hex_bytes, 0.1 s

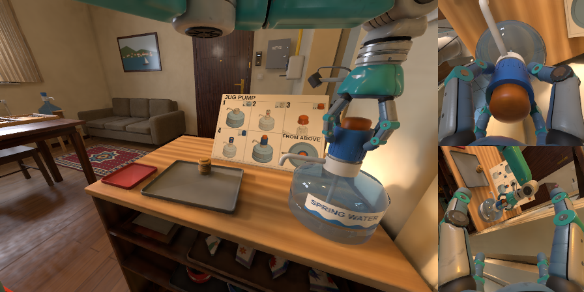R 260 -230 -62, -13 50 86, 97 -10 20, 126, tips 0 -73 123, 72 0 123, 0 72 123, -72 0 123. L 264 93 278, -1 100 0, -1 0 100, 63, tips 0 38 123, 38 0 123, 0 -38 123, -38 0 123. Head 35 22. Camera 293, 0 37 93, 100 0 0

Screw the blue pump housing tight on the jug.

8008008008008008000008008008008008008008008008008008008008008008008008008008E68007E58007E480080080081C80081B800800800800
